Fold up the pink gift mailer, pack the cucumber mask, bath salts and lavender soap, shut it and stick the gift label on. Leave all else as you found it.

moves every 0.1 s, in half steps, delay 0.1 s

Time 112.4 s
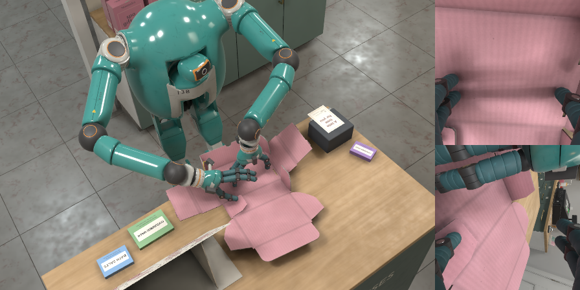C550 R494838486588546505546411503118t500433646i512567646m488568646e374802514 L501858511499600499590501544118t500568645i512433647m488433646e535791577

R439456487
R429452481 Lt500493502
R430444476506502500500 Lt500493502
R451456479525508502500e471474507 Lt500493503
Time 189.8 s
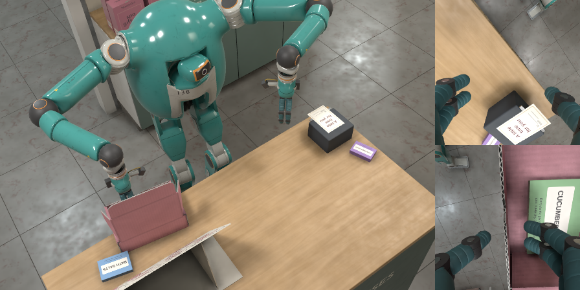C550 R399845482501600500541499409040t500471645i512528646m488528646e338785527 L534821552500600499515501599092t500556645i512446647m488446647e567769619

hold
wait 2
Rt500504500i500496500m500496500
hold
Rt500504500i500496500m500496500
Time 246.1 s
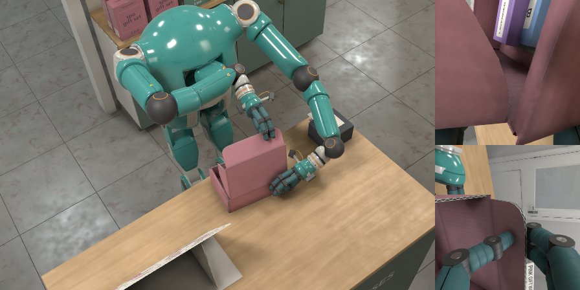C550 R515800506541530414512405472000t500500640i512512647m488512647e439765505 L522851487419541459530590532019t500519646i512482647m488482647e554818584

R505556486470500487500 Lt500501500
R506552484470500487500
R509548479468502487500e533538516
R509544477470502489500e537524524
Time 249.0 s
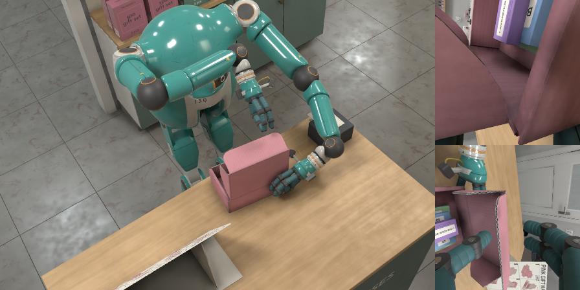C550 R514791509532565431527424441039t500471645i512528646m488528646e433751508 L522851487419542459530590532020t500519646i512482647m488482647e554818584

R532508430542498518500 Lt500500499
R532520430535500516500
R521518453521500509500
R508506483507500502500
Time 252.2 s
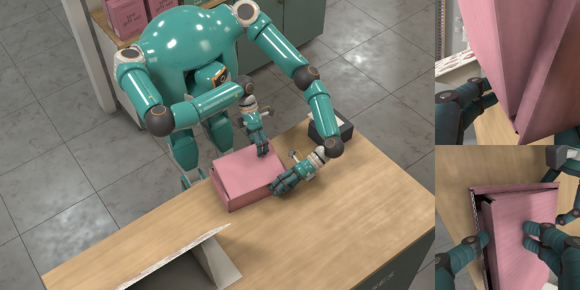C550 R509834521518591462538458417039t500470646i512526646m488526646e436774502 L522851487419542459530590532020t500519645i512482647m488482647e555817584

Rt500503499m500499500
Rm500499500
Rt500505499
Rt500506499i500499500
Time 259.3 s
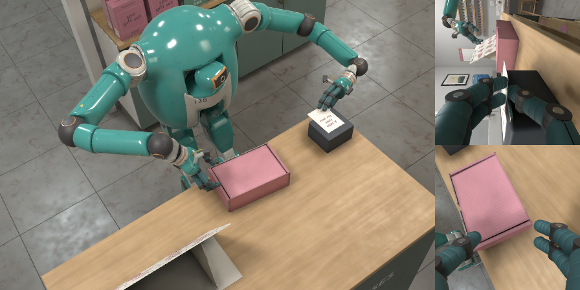C550 R472818486556581514509511401065t500458645i512540647m488541647e368780501 L571844572435514425510599510000t500507645i512493647m488492646e564829675

L506468509505500497500
L509452512512500491500
L511440512515500486500
L511436512516500483500e525424518
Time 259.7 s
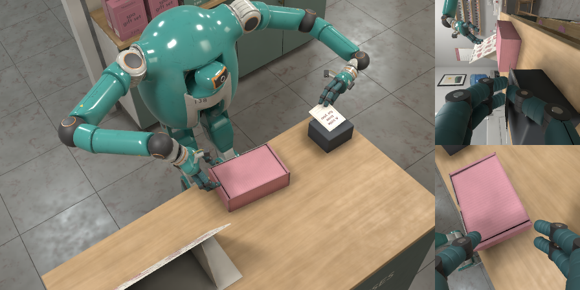C550 R472818486556581514509511401065t500458645i512540647m488541647e368780501 L572839573435517426512598513000t500506645i512493647m488492646e566824677

L509436512518500483500e523416517
L509436510519500485500e519418512
L508450508514500488500
L503478503
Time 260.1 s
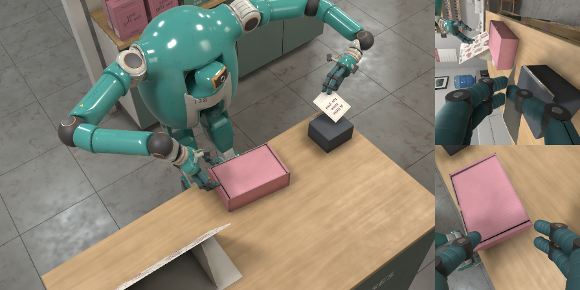C550 R472818486556581514509511401065t500458645i512540647m488541647e368780502 L574823576439537429525593527000t500506645i512494647m488492646e571806681

hold
L500500500500500500500
hold
L484500487500502502500
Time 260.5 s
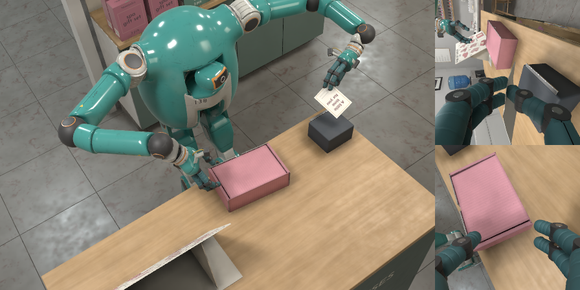C550 R472818486556581514509511401065t500458645i512540647m488541647e368781501 L575820576440540431527592530000t500506645i512494647m488492646e571803681

L453502460499502504500
L430502441498502507500e510512475
L422500437498504507500e513510470
L424500437498504507500e514514464
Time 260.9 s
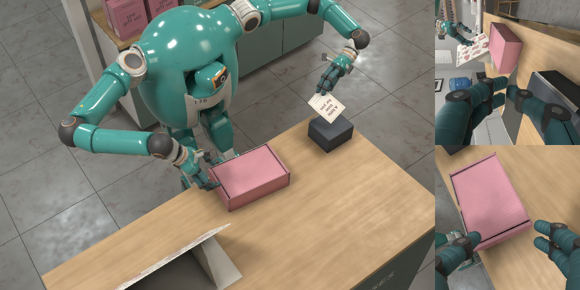C550 R472818486556582514509511401065t500458645i512540647m488541647e368780501 L566821569438538431525592529000t500506645i512494647m488492646e573804677

L425502439498502507500e514520457
L425500439498502507500e513522453
L425502439498504507500e513524447
L425498439498504507500e512522441
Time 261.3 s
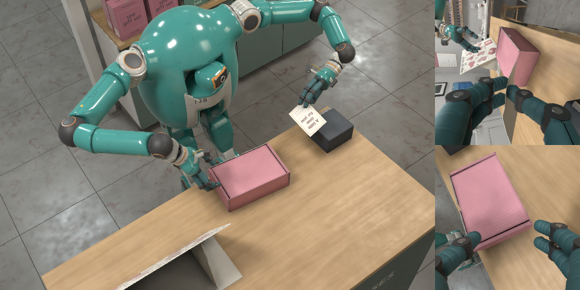C550 R472818486556582514509511401065t500458645i512540647m488541647e368781501 L551821557435535432522594527000t500506645i512494647m488492646e576808668

L425502439498502507500e511524437
L424500437498502507500e508524432
L425502439498502507500e505524429
L425498439498504507500e502522425
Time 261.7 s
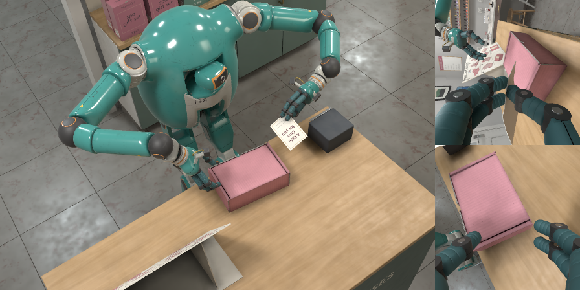C550 R472818486556582515509511401065t500458645i512540647m488541647e368781501 L532821541431529434517595525000t500506645i512494647m488492646e578814654

L425504439500504508500e498522420
R512504499 L427500438498502507500
R534512498 L425500439498502507500
R550518496 L425502439500502506500
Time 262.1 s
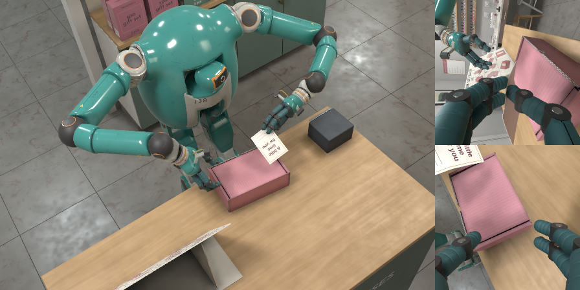C550 R472818486556582514509511401065t500458645i512540647m488541647e369781501 L518821529428525435513596523000t500506645i512494647m488492646e578818637

R554518493 L427502438498502507500
R554518493500498500500 L435508446497502505500e478512427
R554518495 L450518459499502504500e478514446
R555516496 L469528475e482518469
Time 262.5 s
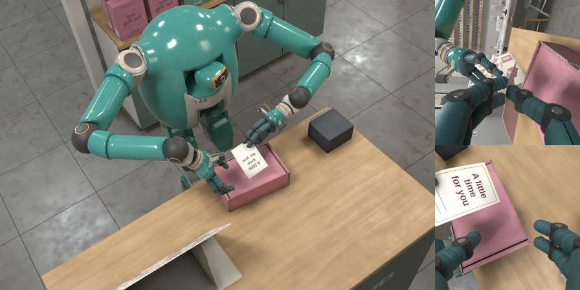C550 R482822485556582515510511401065t500458645i512540647m488541647e380785497 L501821516426520436508597521000t500506645i512494647m488492646e573822619

R552518495 L487536491502500500500
R550520496 L498532500506502492500
R546520495 L501528504513504484500
R536526495500498500500 L501524506517504479500
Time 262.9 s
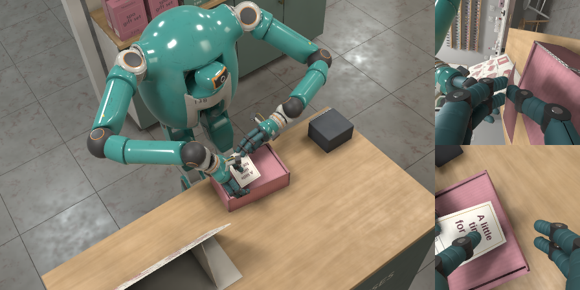C550 R495826483556582515511512401065t500458645i512540647m488541647e391788495 L495828511425522438509597523000t500506645i512494647m488492646e571825615

R522532498 L500520506521504476500
R508534500 L499516504524504473500
R500534502 L500512502526504471500
R499526502 L502508501519502477500
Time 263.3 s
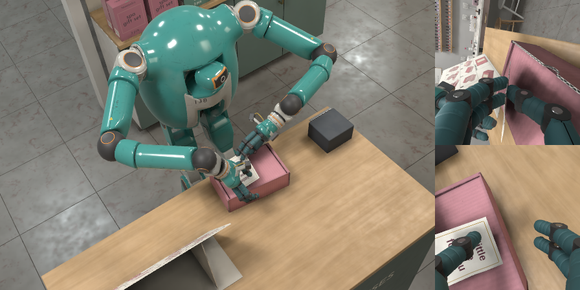C550 R501833483555582516512512401065t500458645i512540647m488541647e396792494 L495833513429543445526589537000t500506645i512494647m488492646e574813609

R500514502
hold
hold
hold
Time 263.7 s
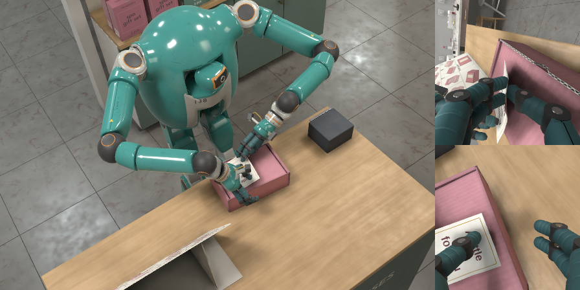C550 R501836483556582516511512401065t500458645i512540647m488541647e396793494 L496835513433555450535583544000t500506645i512494647m488492646e574807605

hold
hold
R498498499 L498500500
hold
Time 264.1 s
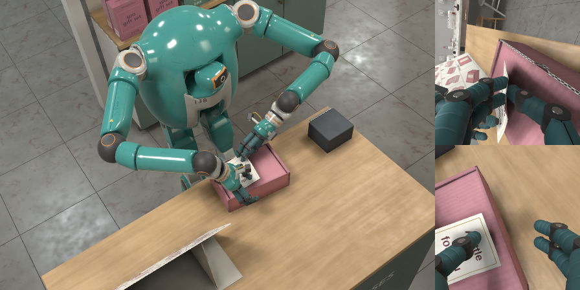C550 R501836483556582516511512401065t500458645i512540647m488541647e396793494 L496835513433555450535583544000t500506645i512494647m488492646e574807606

L498498499
hold
L500500500
R500502500
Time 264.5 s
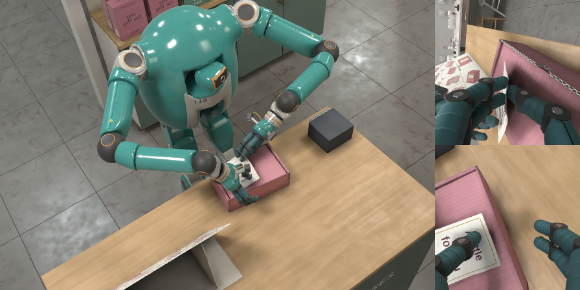C550 R501836483556582516511512401065t500458645i512540647m488541647e396793495 L495834513433555450535583544000t500506645i512494647m488492646e574807605

R500512500
R500522500
R500528500e500506500
R502526500
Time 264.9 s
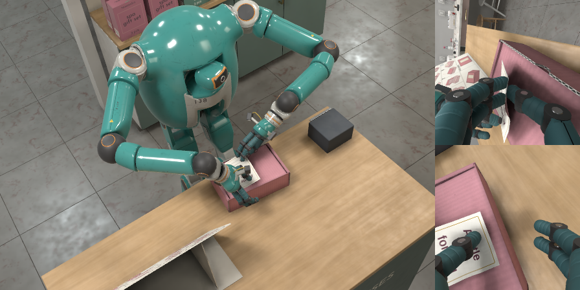C550 R501838483556582516511512401065t500458645i512540647m488541647e396794495 L495835513433555450535583544000t500506645i512494647m488492646e574807605

R500516500
hold
L500500500502502500500
Rt500501501
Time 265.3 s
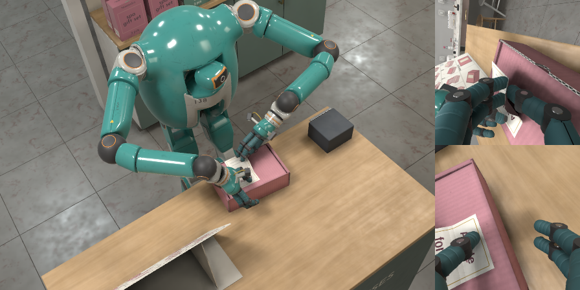C550 R501841483556581517511512401066t500457645i512540647m488541647e396795495 L495835513433555450535583544000t500506645i512494647m488493646e574807605

L500498498500500500500
Rt500502501
R500512500 L500498498502498501500t500493496i500506497m500506497
L499494494519488503500t500498499i500502499m500502499e500470484
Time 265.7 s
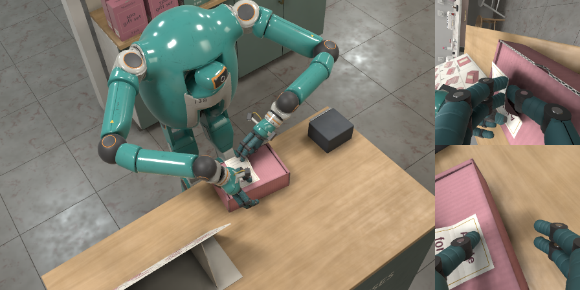C550 R501841483556581517511513401066t500457645i512540647m488541647e396795495 L495835513433555451536582544000t500506645i512494647m488493646e574807605

L497490488538476505500t500501500i500499500m500499500
L497490486549470504500t500502500i500497500m500498500
L499496486551468506500t500503500i500496500m500497500
L502500485549468506500t500505500i500495500m500496499
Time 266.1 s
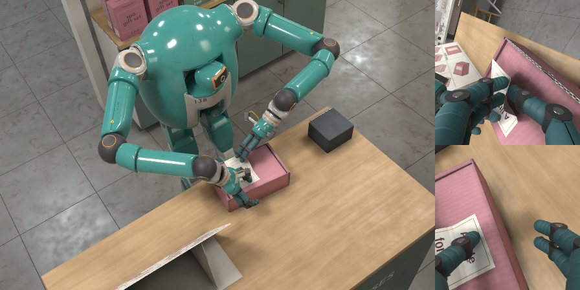C550 R501841483556581517512513402066t500457646i512540647m488541647e396795495 L495833512438564456525570567000t500507645i512493646m488490647e573800599

Rt500502500 L504504484549470506500t500514500i500488500m500488499
L503506489549470506500t500519500i500486500m500488500
L506506492549470504500t500518500
L507508494549470504500t500513500
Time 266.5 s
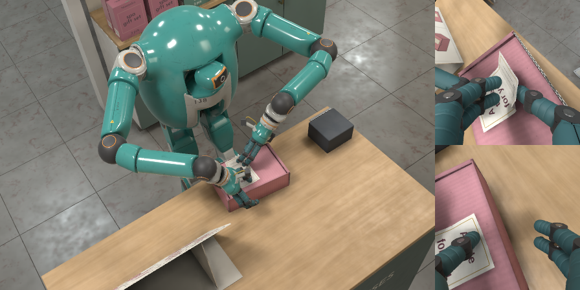C550 R501841483556581517512513402066t500457645i512540647m488541647e396795495 L495834509443576468503541591021t500520645i512482646m488481646e569794591

Rt500503501 L507508496549470506500
L506510499549470506500
Rt500504501 L506510500545472505500t500501500
Rt500504500 L504512501528482503500t500499500
